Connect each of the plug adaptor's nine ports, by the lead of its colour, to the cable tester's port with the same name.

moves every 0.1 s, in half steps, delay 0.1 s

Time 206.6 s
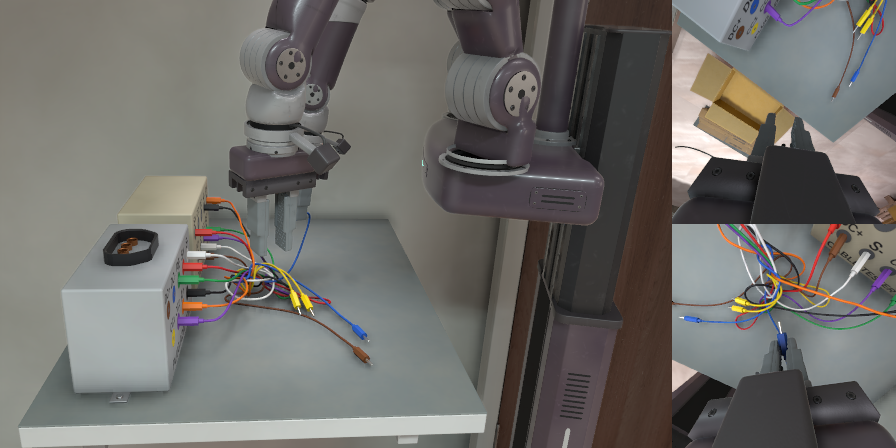C520 R481601524487599489437500577012e521483542 L482579429498600505583499556025e520465447

R443498532499568506500
R434500537497566508500
R426502540497560510500
R422508540499542512500
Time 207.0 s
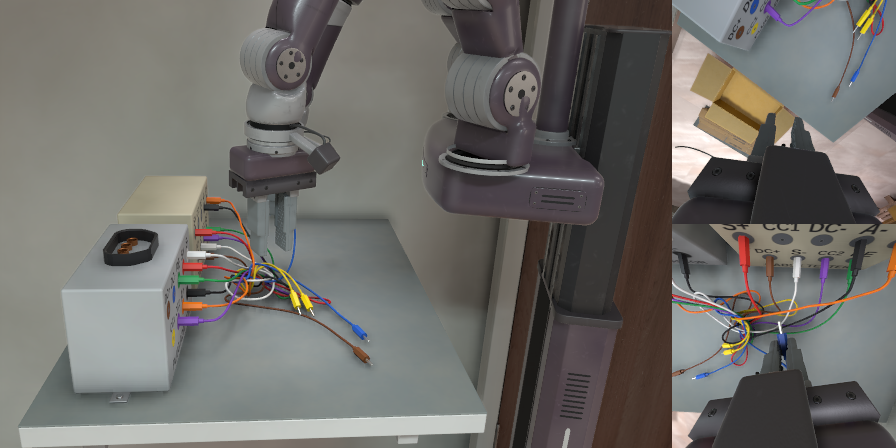C520 R467602531479598495480500598012e515486544 L482579428498600505583499556025e520465447

R424512538499522512500
R435514529499510512500
R448514522499504510500
R465512512
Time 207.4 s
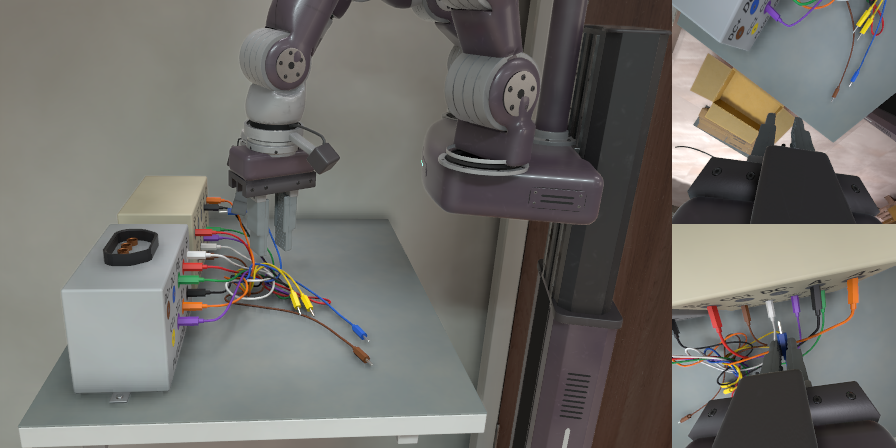C520 R452605537472596497491500600012e509493548 L482579429498600505583499556025e520465447

R481510506500498504500
R492506503
hold
hold
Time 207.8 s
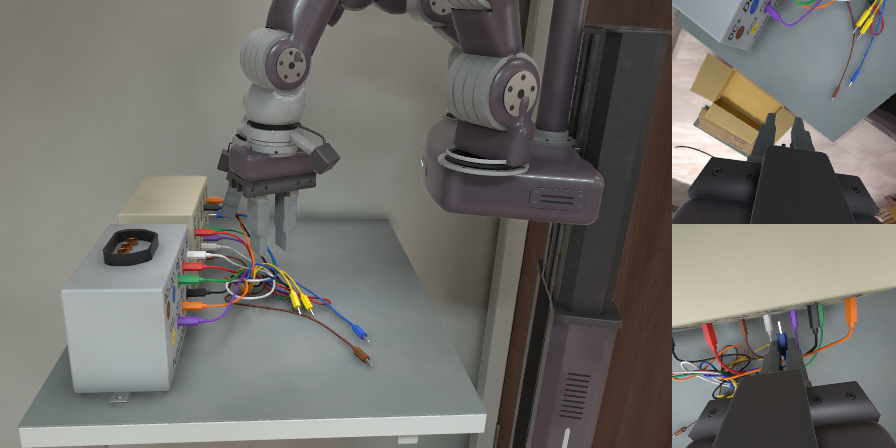C520 R449607538470595497490500599012e508496548 L482579429498600505583499556025e520465447

hold
hold
R496496496
R489496493498502500500
R487498495
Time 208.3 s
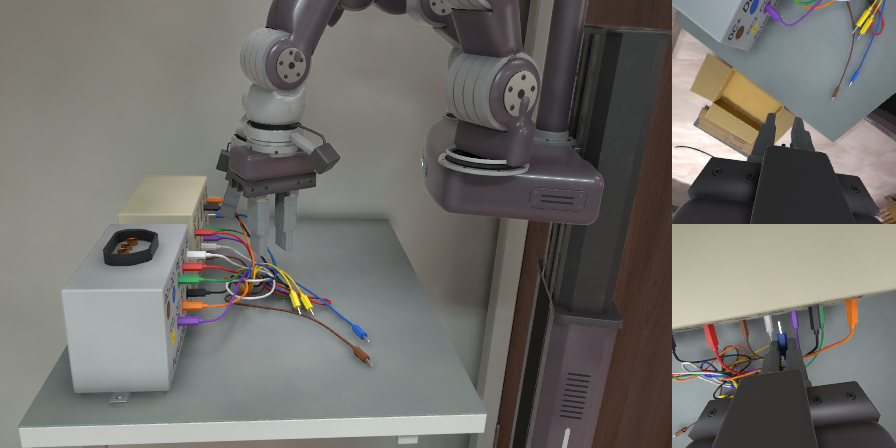C520 R448606537470595497491500600012e507496547 L482579429498600505583499556025e520465447

R490498499500500502500
R494498501
R494498501
R494500501
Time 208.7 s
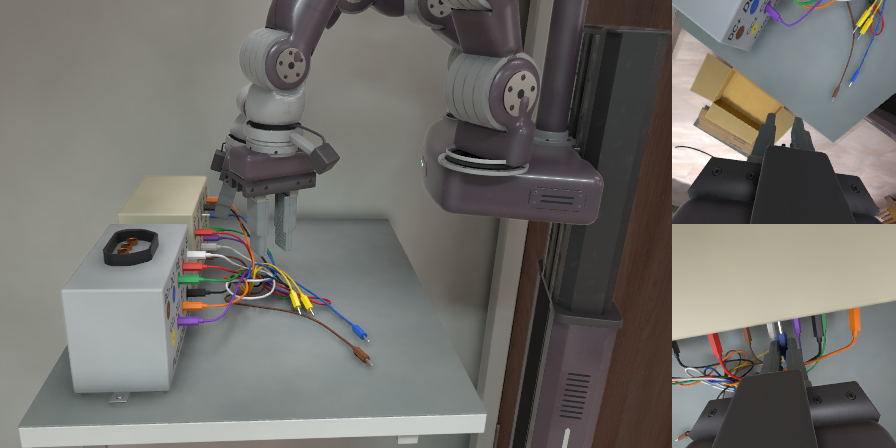C520 R446606537470595497491500600012e506497547 L482579429498600505583499556025e520465447

R492500501
R488498499
R486500499
hold
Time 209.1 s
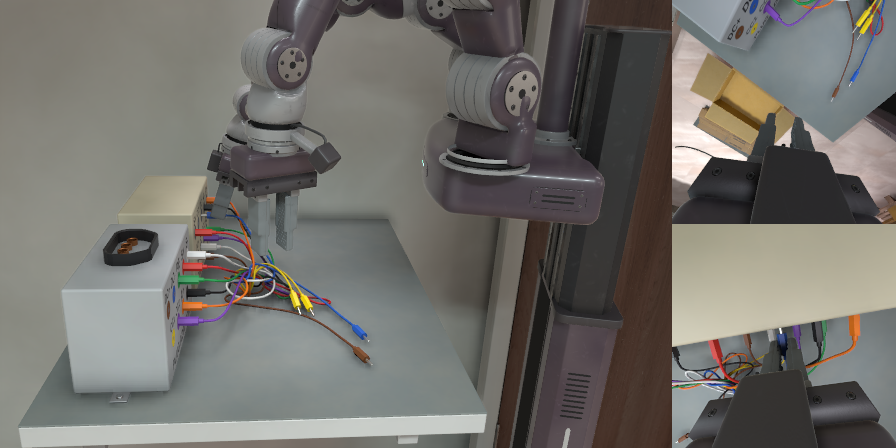C520 R444607537470595497491500600012e505499547 L482579429498600505583499556025e520465447

hold
hold
R496498500
R492496499
R486494499498500502500
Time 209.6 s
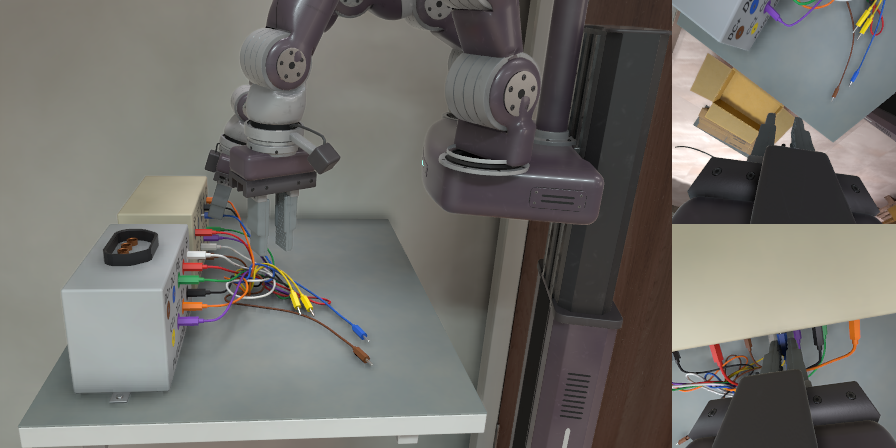C520 R443607537470595497491500600012e505499547 L483579429498600505583499556025e520465447

R482494500498500504500
R480494498
R480494498501500506500
R476492499
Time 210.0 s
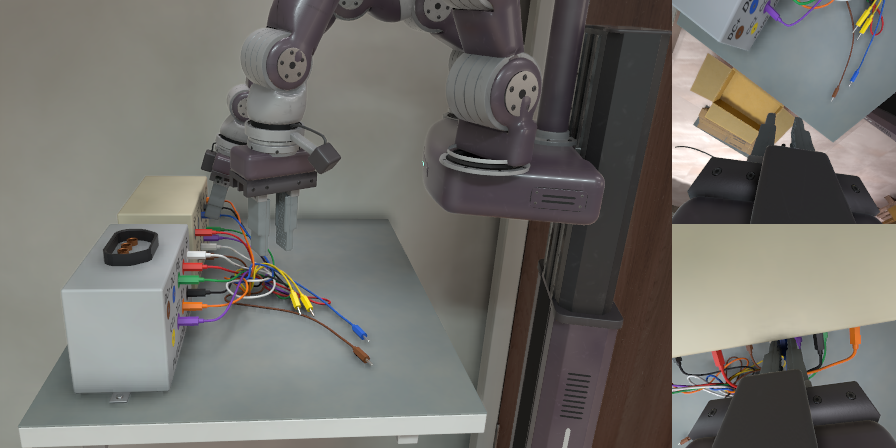C520 R442607537471596497491500600012e504500547 L483579429498600505583499556025e520465447

R472492499
R470492499
hold
hold
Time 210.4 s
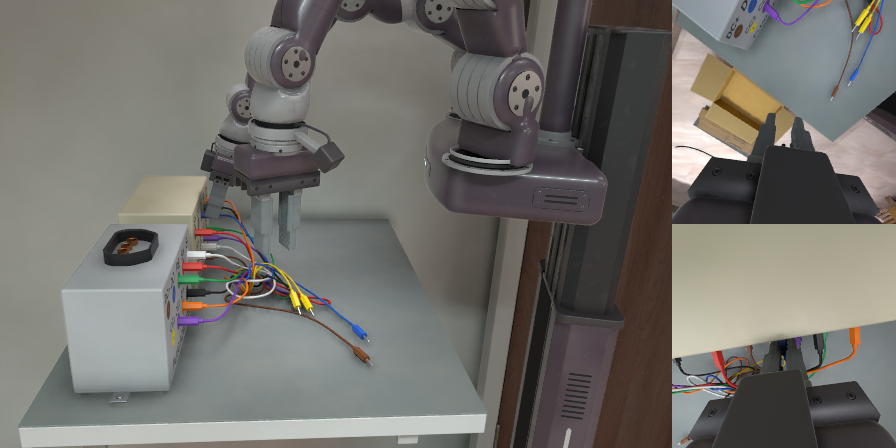C520 R442607536471596498491500600012e504501547 L484579429498600505583499556025e520465447

R486494499498500504500
R500498500500500502510
R502498502500500500508
R502498500
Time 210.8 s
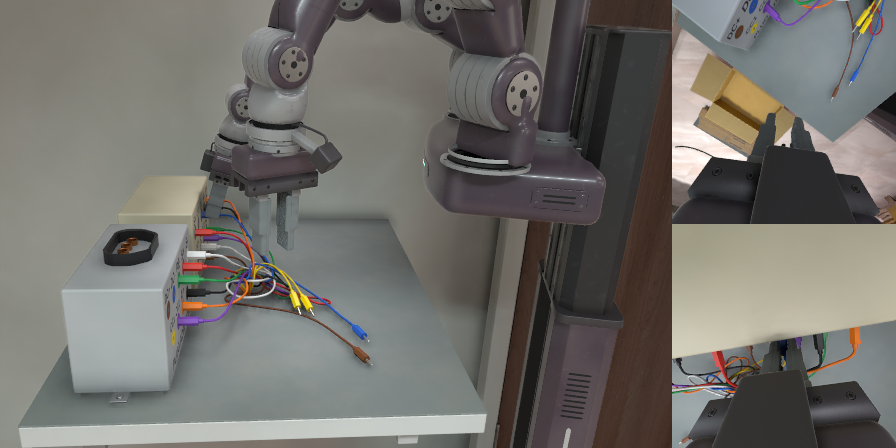C520 R441606536472596498491500600021e504500547 L482579429498600505583499556025e520465447

hold
hold
hold
R504496504
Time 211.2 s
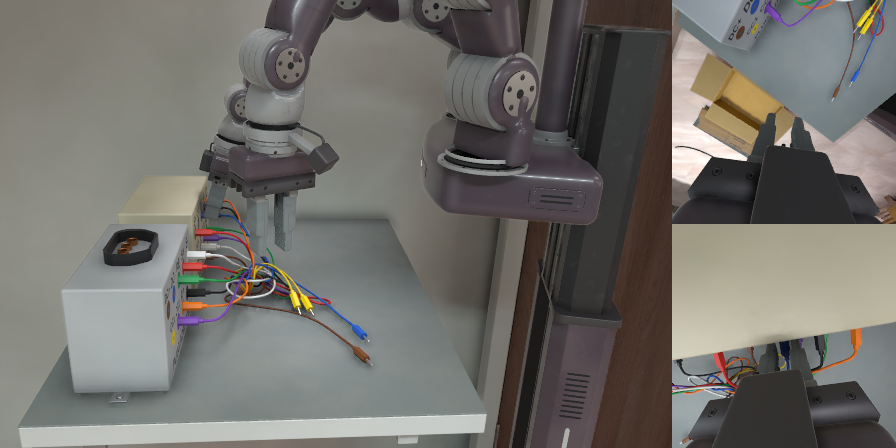C520 R442606536472596498491500600020e504500547 L482579428498600505583499556025e520465447

R508490501
R516480498
R529468489500496500500
R542462477500488500500
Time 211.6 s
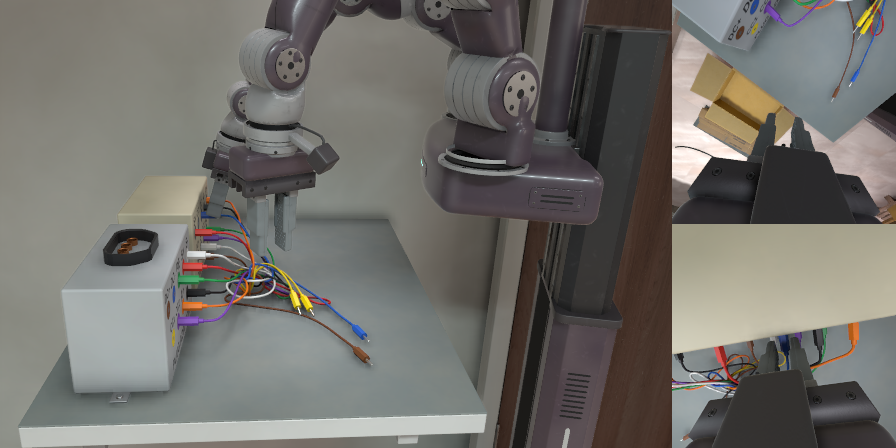C520 R444604536472596497491500600020e507495547 L482579429498600505583499556025e520465447

R555468466502470496500
R560478458501448492500
R556488456503436490500
R552496458505432489505
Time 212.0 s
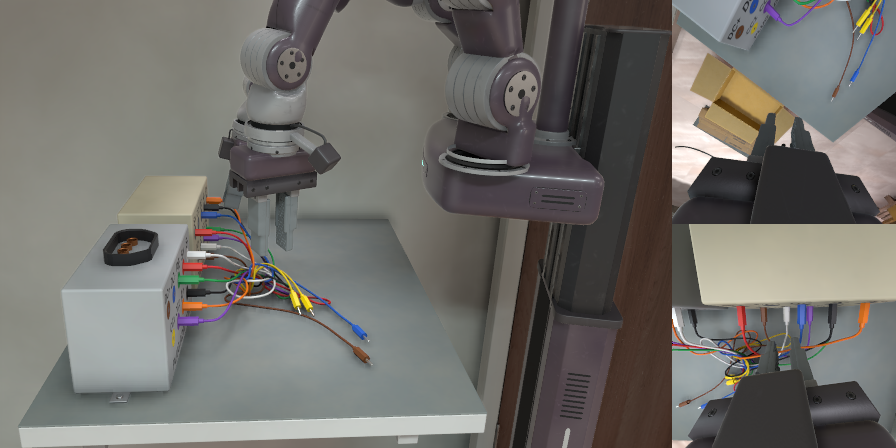C520 R454598529475596493470499595020e512489545 L483579428498600505583499556025e520465447

R548500461505430489500
R546502463505430489500
R546506463507430491500
R545510465507430493500
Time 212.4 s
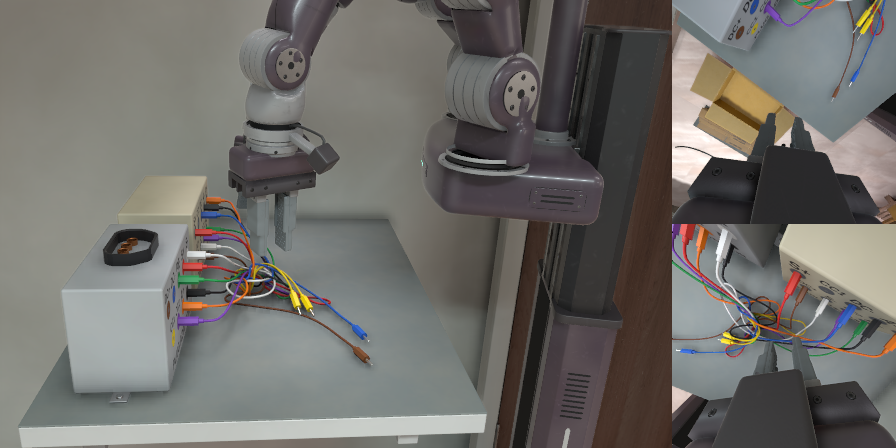C520 R465598519489599487423500563025e514488540 L482579429498600505583499556025e520465447

R543510467508430495500
R541512468510430495500
R541516466510432497500
R541520466510432499517
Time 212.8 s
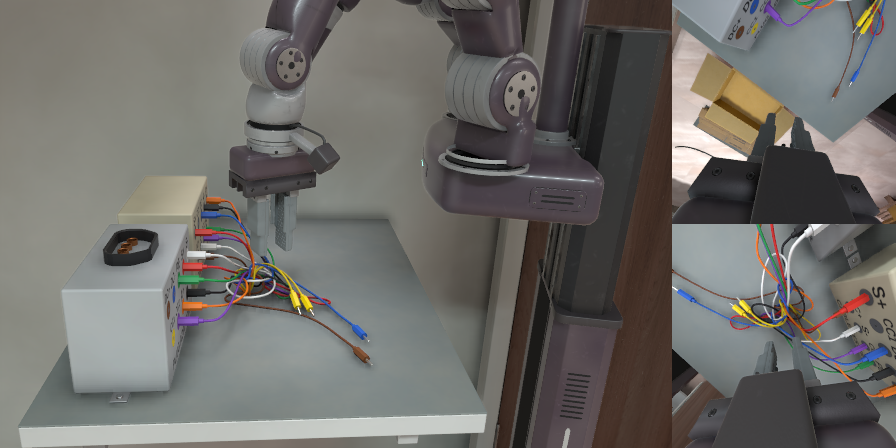C520 R474601512498600491401500516025e515490534 L482579429498600505583499556025e520465447

R542526463510430501500
R544532461508432501500
R548546457506442501500
R546560455506454501500
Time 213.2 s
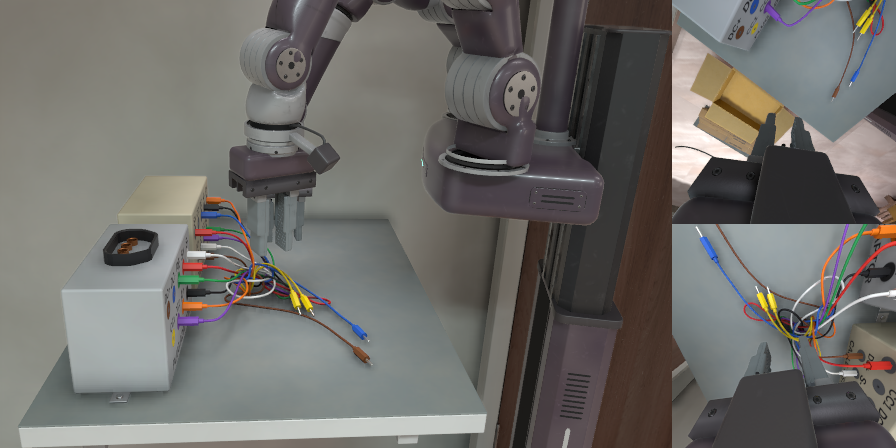C520 R483608503501600498406500466042e517495525 L482579428498600505583499556025e520465447

R536564464502474502500
R526560477
R513546491
R506532497
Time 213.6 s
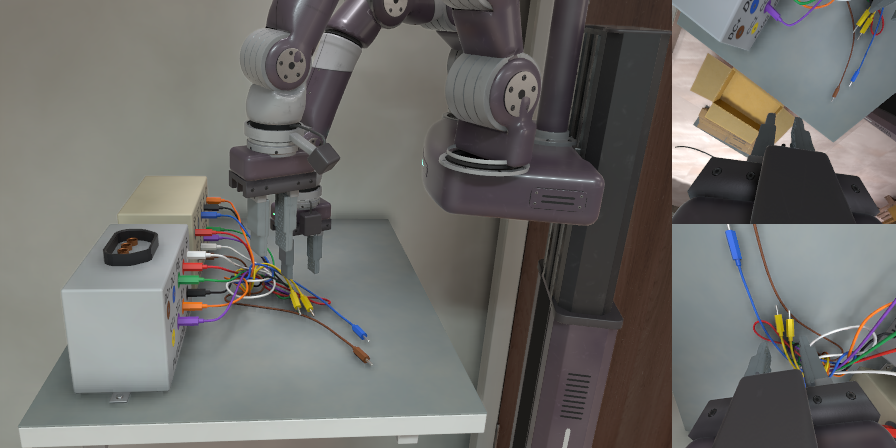C520 R489621496501600500413501450042e518505518 L482579428498600505583499556025e520465447

R502514500
hold
R502498502
hold
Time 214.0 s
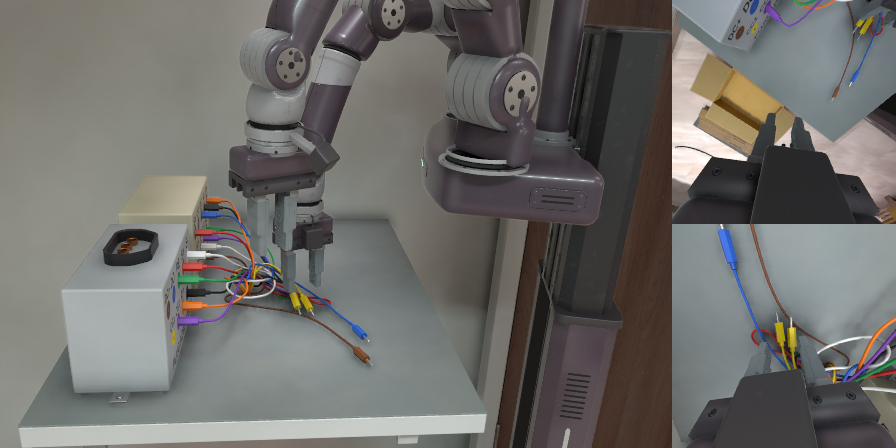C520 R490624496500600500413500451042e517507518 L482579429498600505583499556025e520465447

hold
R500498502500502500477
R498498500500504500500
R496500500500510500500
R492502501500514502500
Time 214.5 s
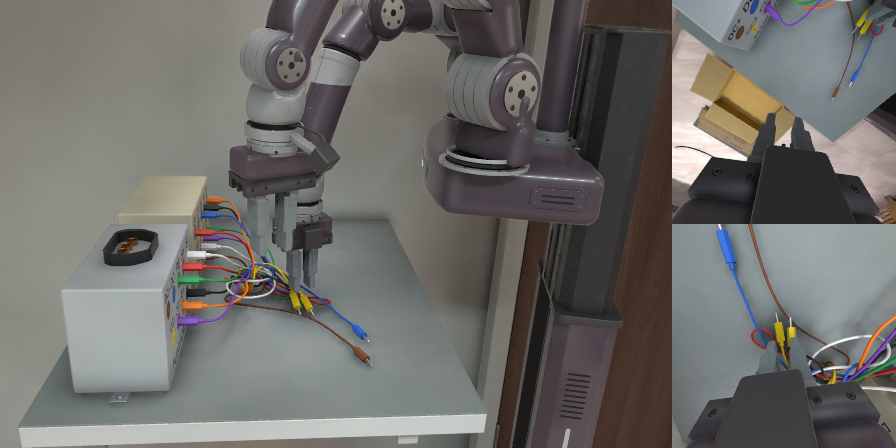C520 R489624496500600500412500453019e517507518 L482579429498600505583499556025e520465447

R488508499500514502500
R488514499500514500500
R494518501
R498518500
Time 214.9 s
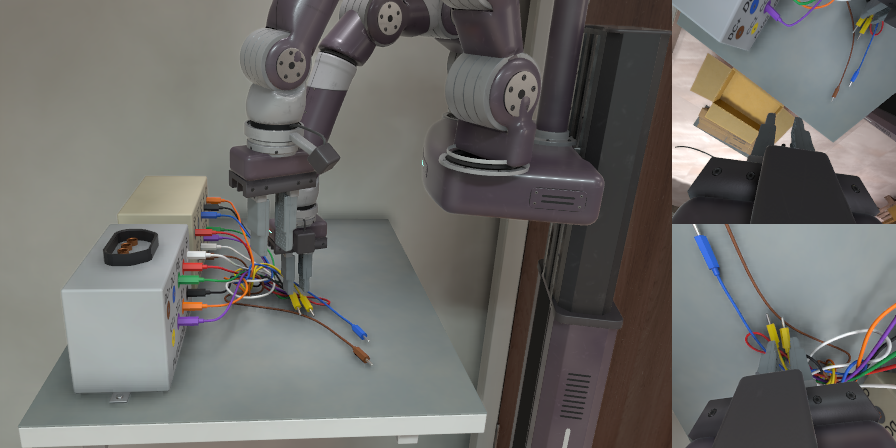C520 R487627495500600500408500462019e516510518 L482579429498600505583499556025e520465447

R502514500
R502508500500500502500
R502504502
R502502502
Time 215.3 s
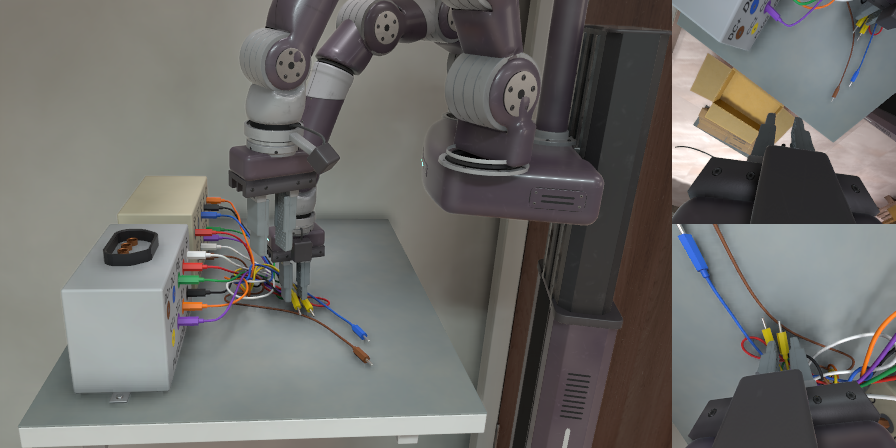C520 R486630495500600500407500463019e515513517 L482579429498600505583499556025e520465447

hold
R502500502
hold
hold
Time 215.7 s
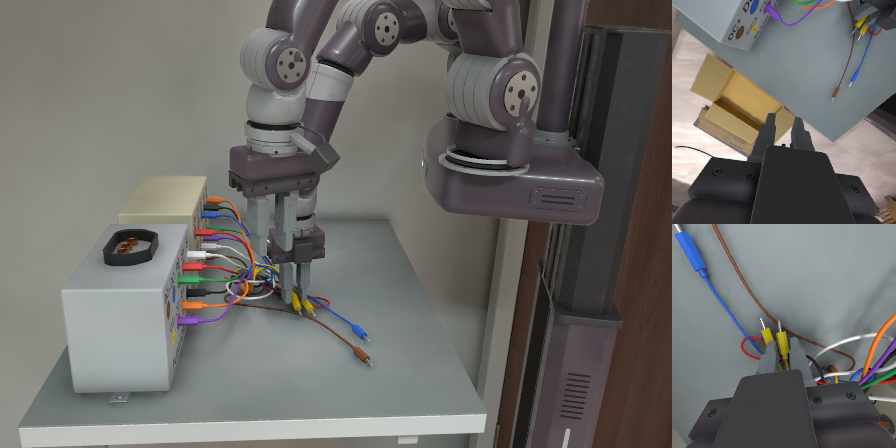C520 R486630495500600500407500463019e515513517 L482579429498600505583499556025e520465447

R504500502500500500481
hold
hold
hold
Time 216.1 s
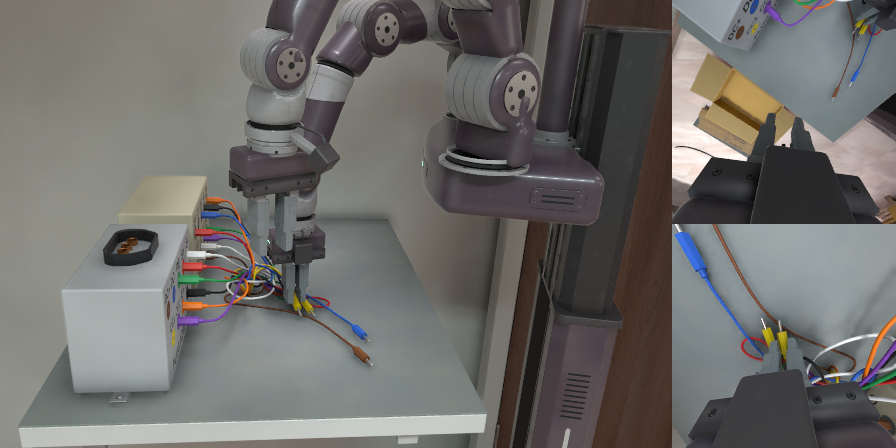C520 R486631495500600501407500463012e515513517 L482579429498600505583499556025e520465447

hold
hold
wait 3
R502488502
R502474504
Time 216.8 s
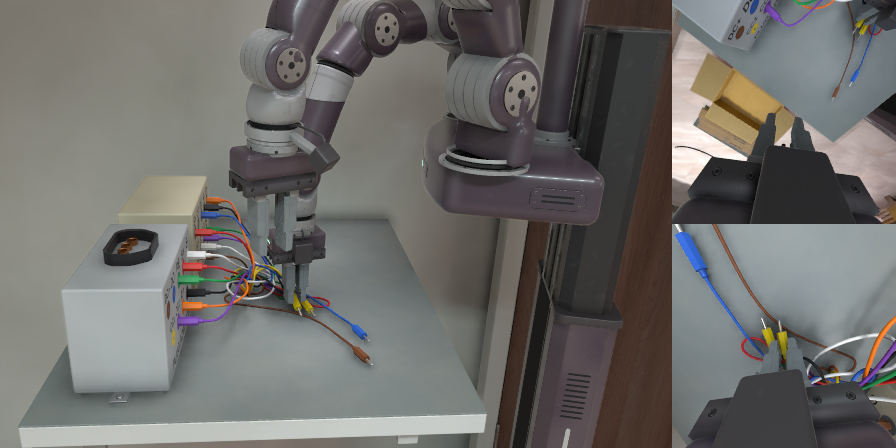C520 R486631495500600500407500463012e515513517 L482579429498600505583499556025e520465447

R499456506
R495442509502504500500
R490430517504518502500
R483422526504532502500
